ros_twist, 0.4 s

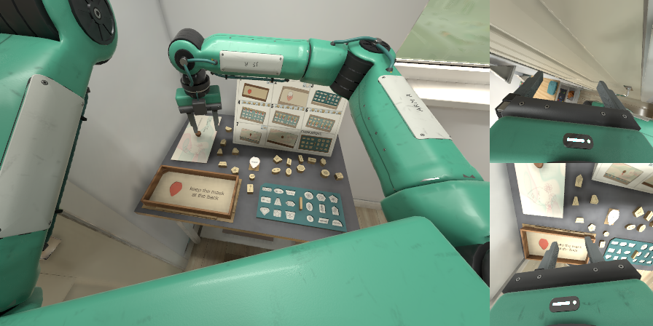R 564 12 206, 0 0 -100, -5 -100 0, 54. L 238 296 767, -39 76 -53, 68 -15 -72, 110. Base. Head -12 52. Camera 129 -16 565, 60 -13 -79, -21 -98 0

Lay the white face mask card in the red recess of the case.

right_twist: {linear: {x: -0.033, y: -0.247, z: -0.181}, angular: {x: 0.00, y: -0.01, z: -0.19}}
right_gripper: {position: 0.054}
left_twist: {linear: {x: -0.001, y: -0.002, z: 0.001}, angular: {x: 0.00, y: 0.00, z: 0.00}}
left_gripper: {position: 0.110}
cmd_vel: {linear: {x: 0.000, y: 0.000}, angular: {z: 0.000}}
head: {pan: 0.00, tilt: 0.00}
